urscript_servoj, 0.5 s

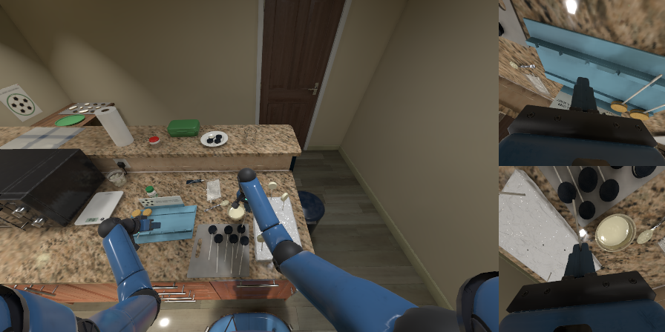R joints -24 32 75 -1 -110 49, 562 -7 1054, -4 -3 -100, 43 90 -5, 3. L joints 41 14 84 31 -88 -36, 516 448 989, 46 -28 -84, 2 95 -30, 0. Torso joints 845. Base. Camera 113 -2 1775, 72 -1 -69, -2 -100 0
servoj([-0.4134, 0.5537, 1.3118, -0.0154, -1.9165, 0.8584]) # right
rq_move(246) # right
servoj([0.7239, 0.2510, 1.4687, 0.5403, -1.5388, -0.6366]) # left
rq_move(255) # left
set_torso([0.845])
set_base([0.000, 0.000, 0.0000])

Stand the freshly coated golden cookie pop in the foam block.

servoj([-0.5741, 0.4565, 1.3786, -0.6246, -1.8249, 1.3031]) # right
rq_move(239) # right
servoj([0.7694, 0.3417, 1.3442, 0.2748, -1.3649, -0.7131]) # left
rq_move(210) # left
set_base([0.000, 0.000, 0.0002])
